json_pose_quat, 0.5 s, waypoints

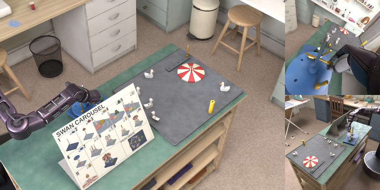R 497 -332 913, -3 24 -97, 100 10 0, 2, tips 13 29 104, 13 50 106, 6 38 52, -9 35 47, -18 35 43. Base. Camera 199 -1450 2197, 31 60 -74, 89 -45 0
{"arm": {"position": [0.497, -0.332, 0.913], "rotation": [0.090, -0.667, -0.735, -0.080], "gripper": 0.002, "thumb": [0.013, 0.029, 0.104], "index": [0.013, 0.050, 0.106], "middle": [0.006, 0.038, 0.052], "ring": [-0.009, 0.035, 0.047], "little": [-0.018, 0.035, 0.043]}, "base": [0.000, 0.000, 0.000]}

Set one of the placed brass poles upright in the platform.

{"arm": {"position": [0.495, -0.344, 0.988], "gripper": 0.001, "thumb": [0.015, 0.048, 0.097], "index": [0.016, 0.031, 0.098], "ring": [-0.009, 0.035, 0.048]}}
